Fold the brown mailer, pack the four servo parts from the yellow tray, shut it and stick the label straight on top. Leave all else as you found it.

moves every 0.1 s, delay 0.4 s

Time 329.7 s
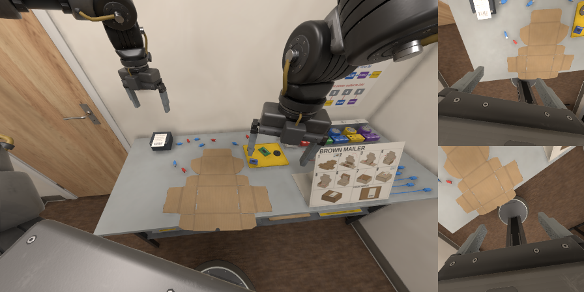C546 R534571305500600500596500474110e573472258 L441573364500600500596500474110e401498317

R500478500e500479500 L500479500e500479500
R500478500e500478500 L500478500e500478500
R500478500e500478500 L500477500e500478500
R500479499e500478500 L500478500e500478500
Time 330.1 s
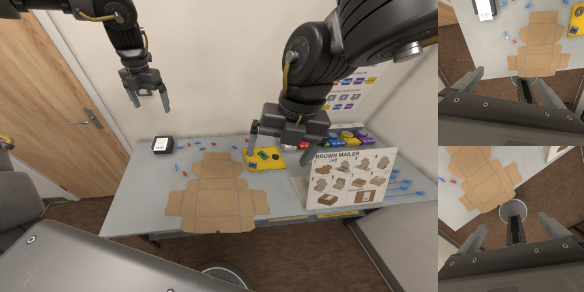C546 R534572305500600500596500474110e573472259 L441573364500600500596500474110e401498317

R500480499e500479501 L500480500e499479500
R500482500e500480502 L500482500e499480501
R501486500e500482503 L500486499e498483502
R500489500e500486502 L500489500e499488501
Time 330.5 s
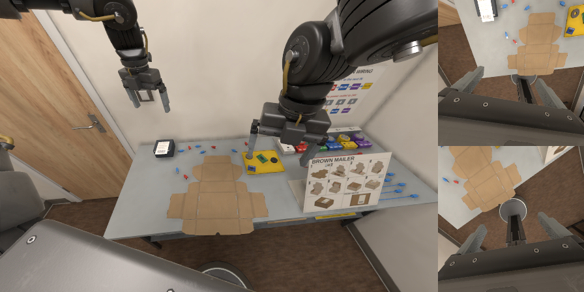C546 R534572305500600500596500474110e573471258 L441573364500600500596500474110e401497317

R500493500e500492501 L500493500e500493500
R500496500e500497500 L500496500
hold
hold
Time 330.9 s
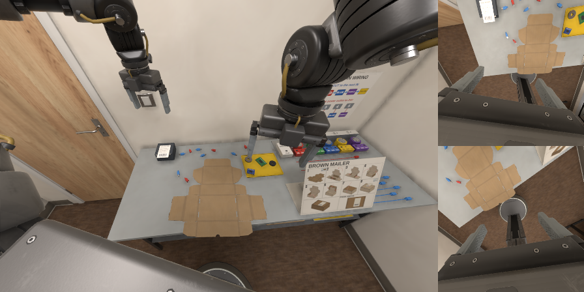C546 R534573305500600500596500474110e573472260 L441575364500600500596500474110e401499317

hold
B500500507
B500500522
R499499500 B500500541
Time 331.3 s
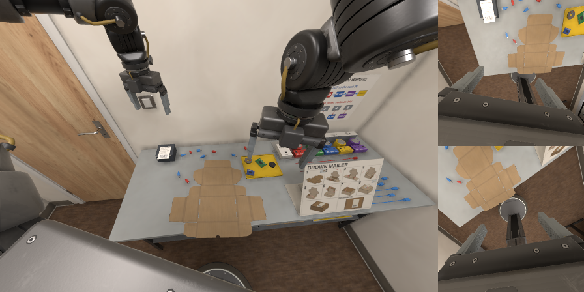C546 R534573305500600500596500474110e573472260 L441575364500600500596500474110e401499317

R497499500 L497500499 B500500555
L495500499 B500500561
B500500559
B500500550
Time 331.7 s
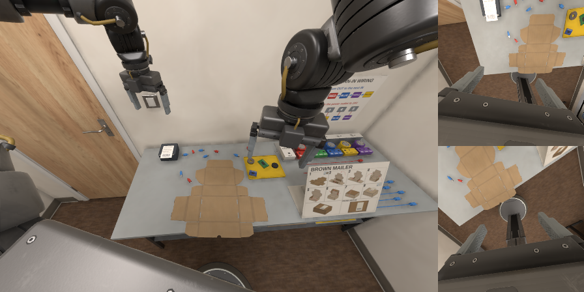C546 R534573305500600500596500474110e572472260 L440575364500600500596500474110e400499317

B500500534
B500500515
R505500499 L506499500
hold
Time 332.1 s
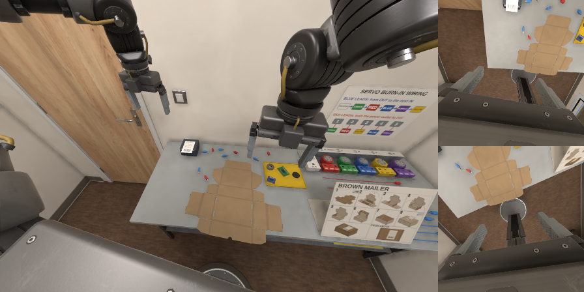C546 R534573305500600500596500474110e575472258 L440575364500600500596500474110e403499318

hold
hold
hold
hold
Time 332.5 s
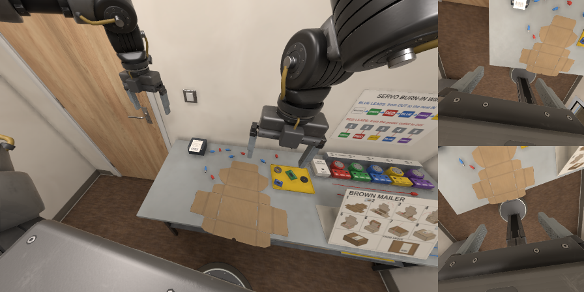C546 R534573305500600500596500474110e573472260 L441575364500600500596500474110e400499317

hold
hold
hold
hold
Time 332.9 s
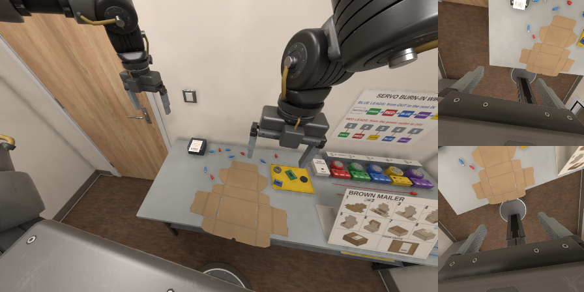C546 R534573305500600500596500474110e574472259 L441575364500600500596500474110e401499317

hold
L500502501500501500500
L503506502500503500500
L506510503501504500500
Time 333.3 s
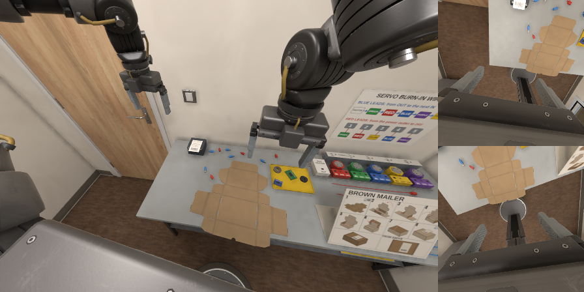C546 R534573305500600500596500474110e573472259 L441575364500600500596500474110e400499317

L509513505501506500500
L511517506501508500500e504511511
L513522507502509500500e505515514
L515526507502510500500e505518515
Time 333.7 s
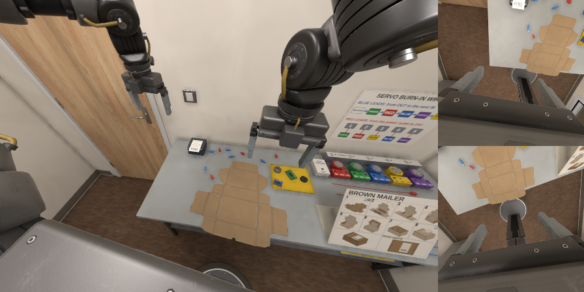C546 R534573305500600500596500474110e573472260 L442577365500600500596500471110e401500318

L518529507502512500500e506520516
L521533506502514499500e507522518
L525537506503515498500e507525518
L528540505503516497500e507529519
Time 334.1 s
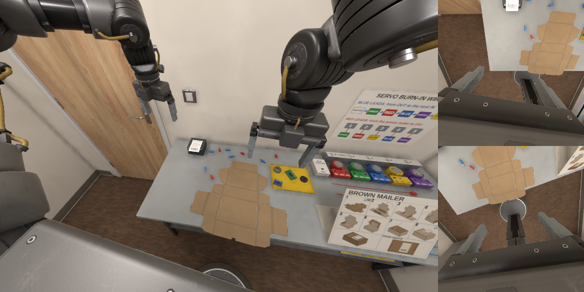C546 R534573305500600500596500474110e573472259 L447586368500600502591501459110e403505323

L531543503504516496500e507533519
L533545500504516495500e507536518
L536547497504516494500e507540517
L539548493504517493500e507544516
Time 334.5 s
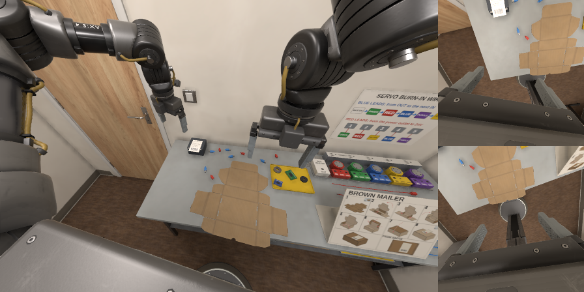C546 R534573305500600500596500474110e573472260 L455599370502600505582501443110e406513329

L540547490505516492500e506546514
L541547487505515491500e506551512
L542546484505513490500e505551509
L543546480506512489500e504555506
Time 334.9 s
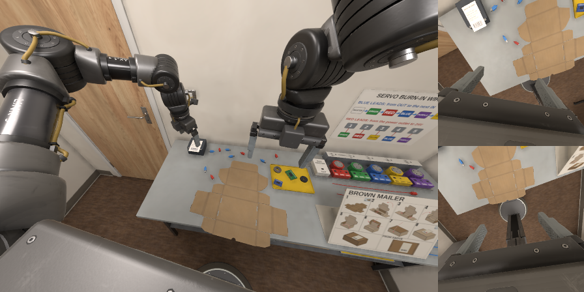C546 R534573305500600500596500474110e573472259 L472620369512599509564499423110e411532338

L543544477506510488500e504557502
L541541474506508488500e501559498
L537537474506506488500e500560493
L534534473506503489500e499561489
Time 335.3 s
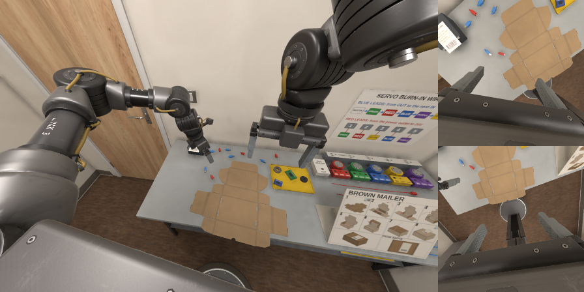C546 R534573305500600500596500474110e573472259 L489639363527596512548498412110e414553342

L530531472506501489500e498561484
L525529472506498490500e496561479
L519527474506496491500e495559474
L514524477505493493500e495556471
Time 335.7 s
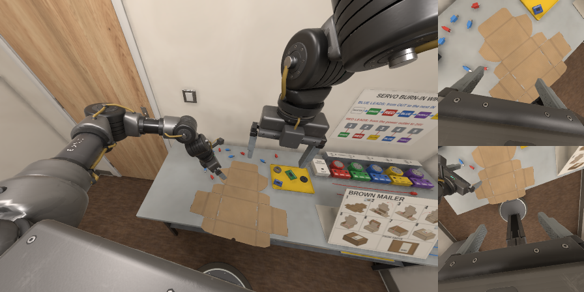C546 R534573305500600500596500474110e573472259 L504655352543589516539498408110e415577340

L510519480504490494500e494554467
L506513486503487494500e493551464
L503509490501486494500e493547461
L502507491500487494500e495544459
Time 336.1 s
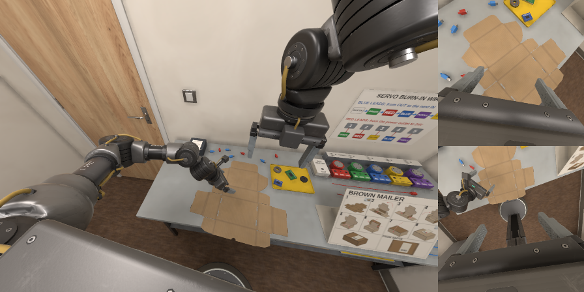C546 R534573305500600500596500474110e573472259 L513667342552582525544500410110e413601331

L499507491498487495500e496540457
L494509491497486497500e497537455
L488510493497486498500e497533454
L481513493496486500500e495530453
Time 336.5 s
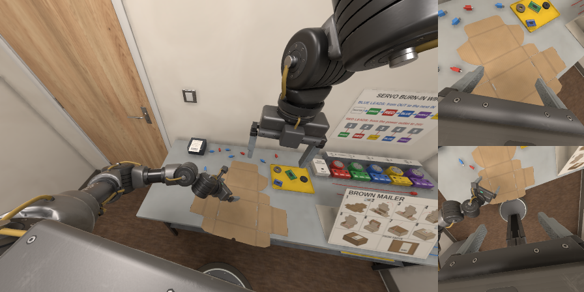C546 R534573305500600500596500474110e573472259 L515671337553577536559497420110e411620316

L476515493495486501500e495526453
L471517492495486503500e495521453
L468519491495486504500e495517454
L466519489494487505500e495514457
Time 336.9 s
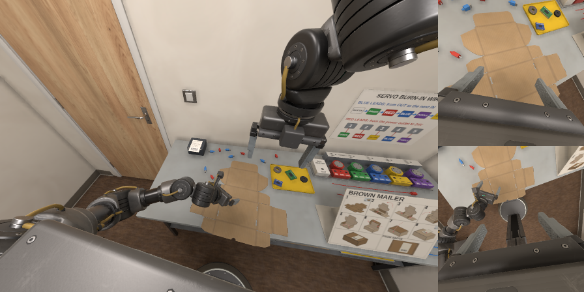C546 R534573305500600500596500474110e573472259 L510675334547578542574491433110e410634297

L465519488494488505500e495511460
L464518487494488506500e494508462
L465517486494489506500e494505465
L466516486494491506500e495503470
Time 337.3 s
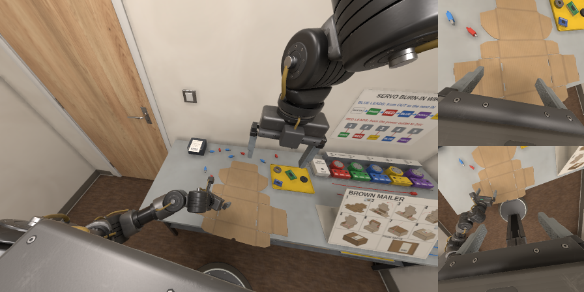C546 R534573305500600500596500474110e573472260 L497683330535584543586491449110e408642278

L468515486495492506500e495502473
L472512486495492505500e495501476
L475510487496493505500e496500479
L478508489496495504500e496499484
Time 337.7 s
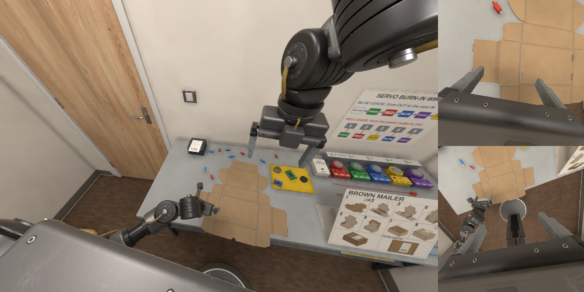C546 R534573305500600500596500474110e573472260 L482691324521589539593494464110e406645263

L482507490497496503500e497499488
L487505493498497503500e497499492
L492504496e499500494
L497501498e500499498
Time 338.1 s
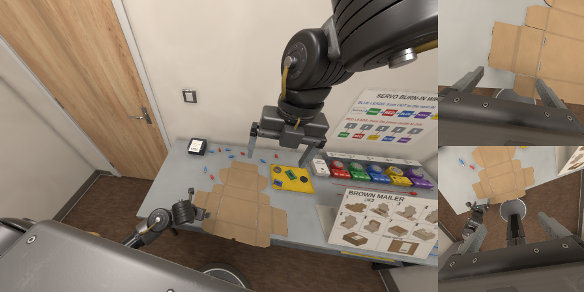C546 R534573305500600500596500474110e573472260 L471695319512593535596498473110e404645253

L499500500500500500500e500499501
L500500500
hold
hold
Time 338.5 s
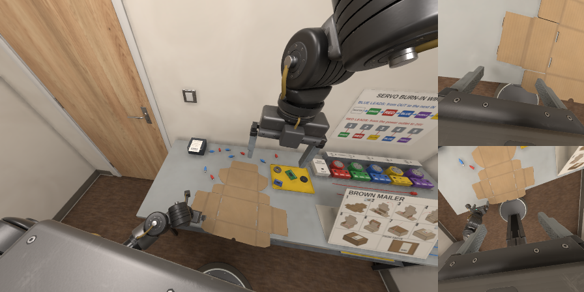C546 R534573305500600500596500474110e573472259 L468697317508594533597500476110e404645250

R499501500
R496503500500501501500
R491507501500503504500
R484511503499506506500
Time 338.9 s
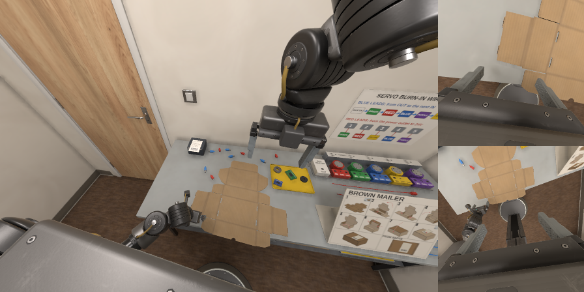C546 R534573305500600500596500474110e573472259 L467697317508594533597500476110e403644251

R478515504499509508500e509515523
R472518504498511511500e512520528
R466520502497513513500e515525531
R460520501495516515500e515530535
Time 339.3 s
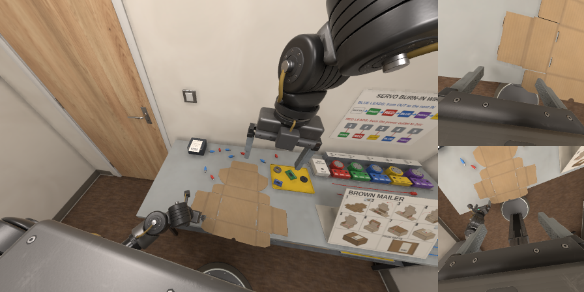C546 R530576306495600500595504469110e574474263 L467697317508594533597500476110e403644251

R456518500493519518500e517535537
R451516499490523520500e519541538
R450512499488525522500e519546537 L500500500
R448508499485528523500e519553536
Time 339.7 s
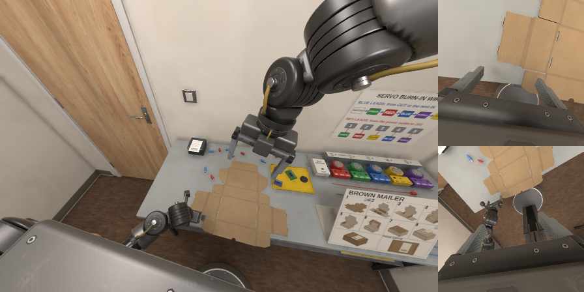C546 R516584307478598498586518452110e579484276 L467697317508594533597500476110e403645250

R451502500481529524500e519556533
R453497502478530524500e518561530
R458491506476531524500e517562525
R463489509473532524500e516566521
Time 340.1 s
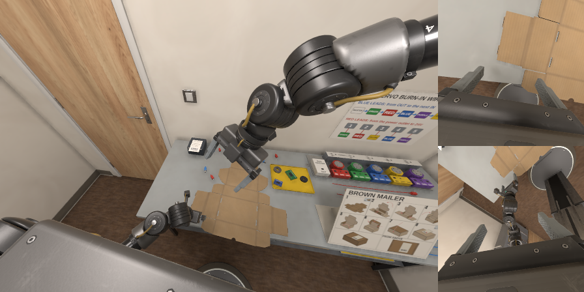C546 R499589307453588495561529426110e585497287 L467697317508594533597500476110e403645251

R470487512471531524500e515564515
R477486516470529523500e513562510
R483487518470527521500e511560506 Le502501499
R490488520471524520500e508556503
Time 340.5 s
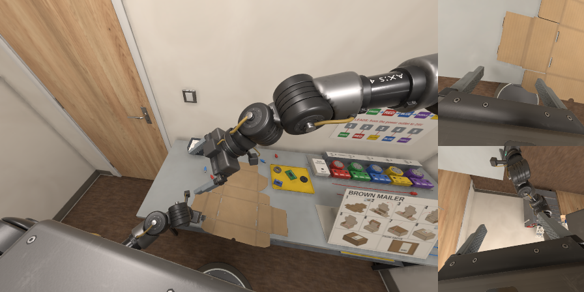C546 R480587308425566497515513402110e591521300 L467697317508594533597500476110e403644251

R495491520473522518500e509549500
R498494519476519516500e506544497
R500496516480516513500e504537497 Le502500498
R502497514484513510500e504530496
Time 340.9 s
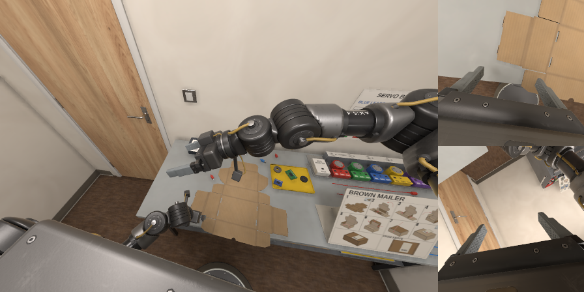C546 R471582315409541509478470407110e596545304 L467697317508594533597500476110e403645250

R503499510488509508500e502522497 Le504505496
R502498507493506505500e502512498
hold
hold
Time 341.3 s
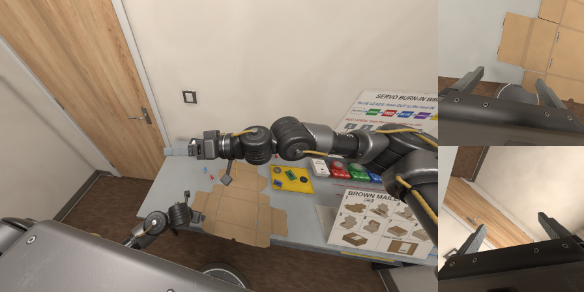C546 R471580323406525523466434433110e599567303 L468697317508594533597500476110e403644251

R500500500500500500500
hold
hold
R500500500500500501500
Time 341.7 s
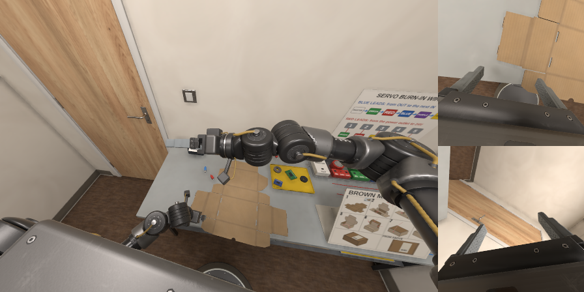C546 R471579325406523527465428439110e599569303 L467697317508594533597500476110e403645251

R500500501498501502500
R501500504495503503500
R502499507492505504500e501515497
R504500510490508507500e500523495
R506502512486510509500e500529493
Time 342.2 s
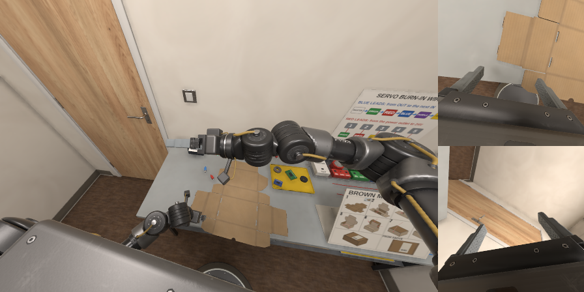C546 R471580325406522527466427440110e599571303 L467697317508594533597500476110e403644251

R509503515483512511500e499532491
R512504519480514512500e499538488
R516509522477516514500e499543484
R520514524475518516500e499546480
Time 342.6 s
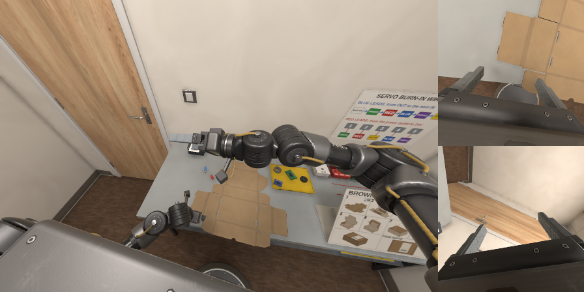C546 R473580329407518532467419452110e600576301 L467697317508594533597500476110e403644251

R526519526473520517500e498548476
R532526527471521518500e497550471
R538534526469523519500e496551465
R543542523468525520500e495551461
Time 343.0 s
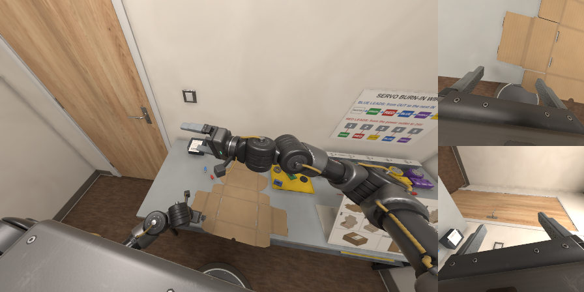C546 R479583338414513549480402491110e599595295 L467697317508594533597500476110e403644251

R548551519466527520500e494550456
R552559513466528520500e493547452
R556566506466529520500e492544448
R559574497466531519500e491541444
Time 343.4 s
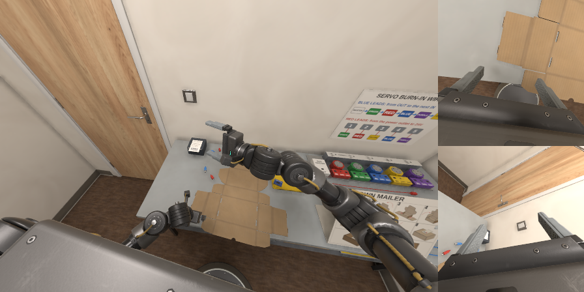C546 R492594347426516566507405530110e598611285 L467697317508594533597500476110e403645251

R560578488467532518500e490535442
R560579478468532516500e490530441
R559580467469532514500e490525440
R557577458471532512500e491520442
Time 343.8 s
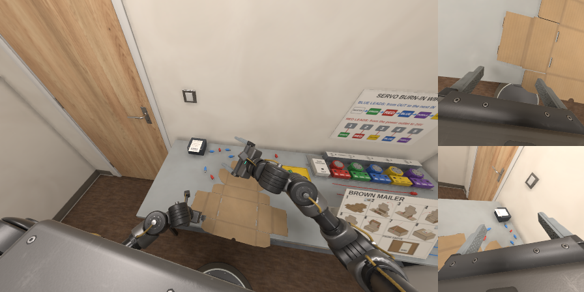C546 R517623351452536580555442560110e595634260 L467697317508594533597500476110e403644251

R554573451473531510500e491515443
R551568445475530508500
R545559443477528506500
R540552443479526504500
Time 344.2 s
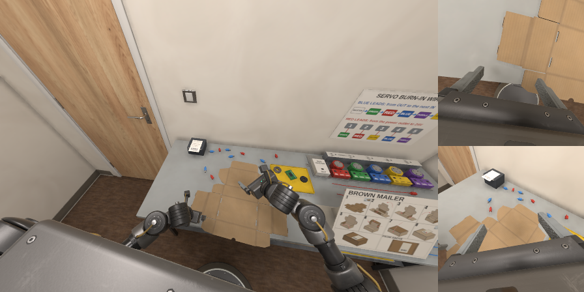C546 R541656339477563574588481543110e591644236 L467697317508594533597500476110e403644251

R535544444482523503500e494501460
R531537447484521502500e498499465
R526528454487517500500e498498471
R520522462489514500500e496498477
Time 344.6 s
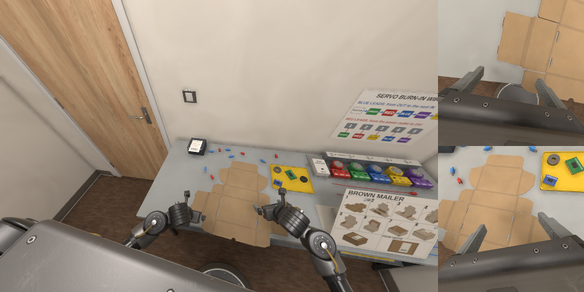C546 R558679318494581558599499512110e588647219 L467697317508594533597500476110e403644251

R514515471492510500500e497498484
R509509482495506499500e499499490
R505505491497503499500e499500495
hold
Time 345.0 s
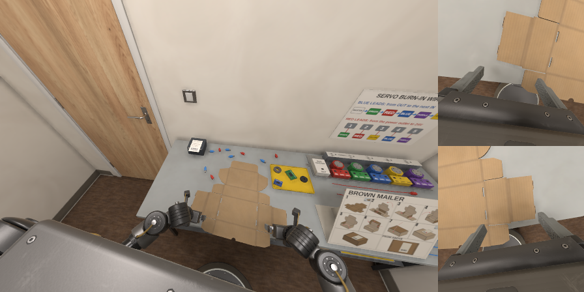C546 R571694296506592538598501482110e585647201 L467697317508594533597500476110e403644251

hold
hold
R498512502500500500460 L502513501500500500460
R497525503500499500460 L502526501500500500460
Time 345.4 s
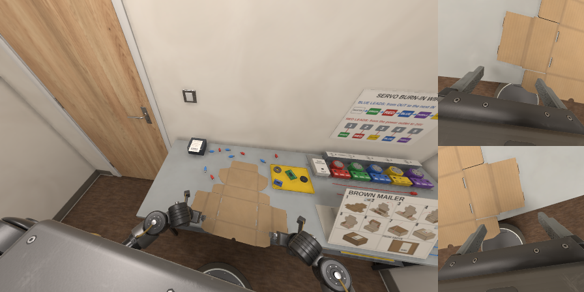C546 R574697290508594533597500476110e585647198 L467697317508594533597500476110e403644251

R499532503500499500460 L501532503500500501460
R499532503 L502532502500499500460
R499526501501500500460 L502526500500499500460
R499518499501500500470 L501519498500500500471
R500509499 L500509499
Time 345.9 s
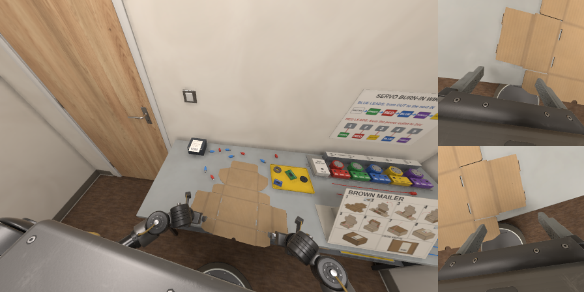C546 R573702292508594533597500476109e594645202 L468702318508594533597500476108e399642258

R500504500 L496507500
hold
hold
hold
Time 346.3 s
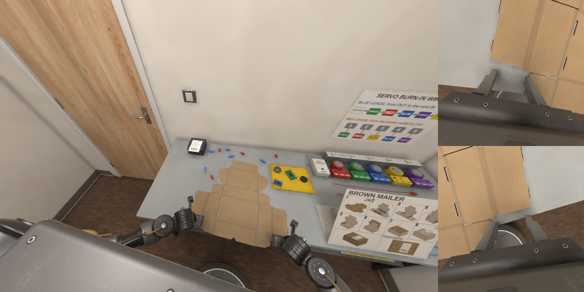C546 R573713292508594534597500476050e600643206 L469712318508594534597500476050e398641265

hold
R496498502 L500503500
R492496502 L502501500
R492496503 L504500499
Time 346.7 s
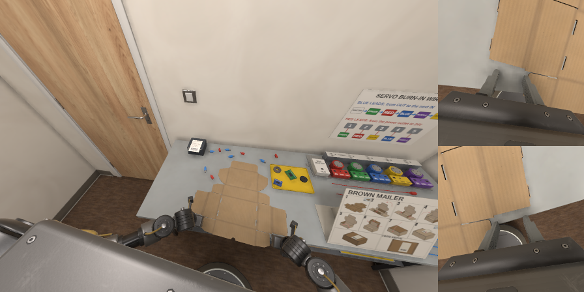C546 R573713292508594534597501476050e600643206 L469712318508594534597500476050e398641265

R495497502 L505499499500501500500
R497496501 L505497499
R497494500 L505494499
R495490501 L506489499
R494486501 L506485498
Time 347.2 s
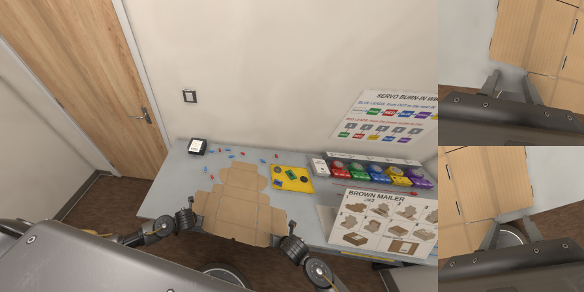C546 R571712292509594533597500476049e600643206 L470712317507594533597501477049e399641265

R491483502 L508483497
R490483502 L510483497
R488485502 L513484497
R489488502 L512487497
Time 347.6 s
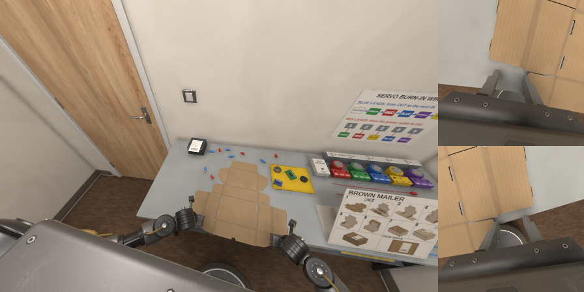C546 R571709292509594533597499476049e599643205 L470709317507594534597501476048e399642264

R498498500 L503496499
R508509498 L493508502
R514519497 L487518503
R513523497 L487522503
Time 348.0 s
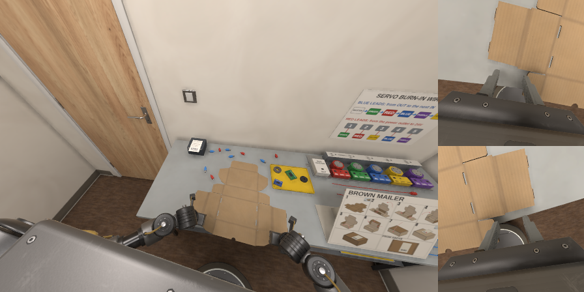C546 R568702293509594534597499476049e596644205 L473703317507594534597501476048e401643263

R507520498 L493520502
R500514500 L500514500
R495505501 L505505499
R493496501 L508496498
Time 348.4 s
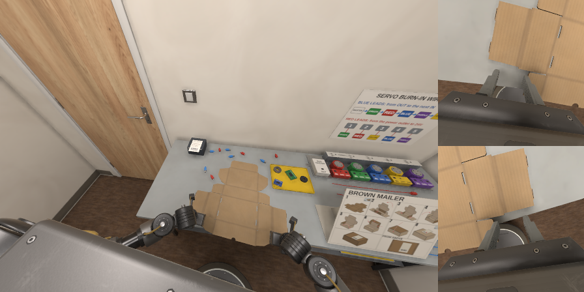C546 R571706292508594533597500476050e598643204 L470707317508594533597500476050e399642262

R489485502 L512485497
R483478503 L517477495
R477478505 L523477494
R472482506 L528481494
